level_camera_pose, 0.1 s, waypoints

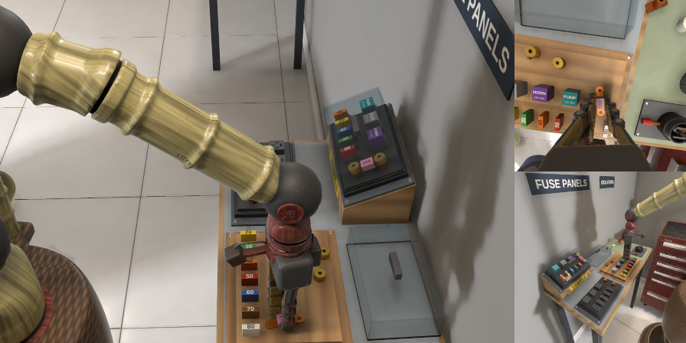R 44 880 615, 0 100 0, 23 0 -97, 17. Camera 906, 0 68 74, 100 0 0
R511720404500600500523500403017

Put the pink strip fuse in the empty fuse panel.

R511715404500600500523500403000
